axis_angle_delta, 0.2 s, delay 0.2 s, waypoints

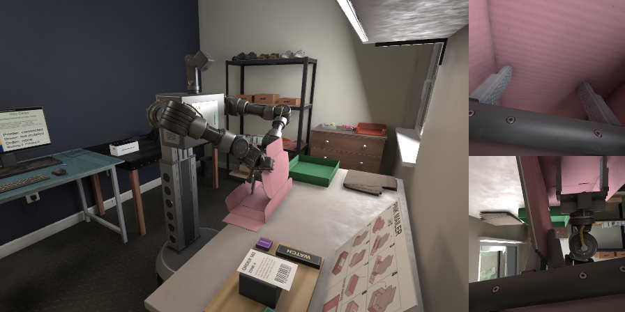R 547 -58 976, 4 82 -57, -98 -7 -17, 5. L 463 54 777, 2 -25 -97, 100 7 0, 100. Base. Camera 978 -995 1374, -53 79 -31, 83 55 0

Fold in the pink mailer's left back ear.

right position: 2.2 0.2 0.2; rotation: -0.05 1.00 0.01 3.9; gripper: 0.7
left position: 0.0 0.0 -0.8; rotation: -0.51 0.55 0.65 0.3
base: 0.0 0.0 0.0
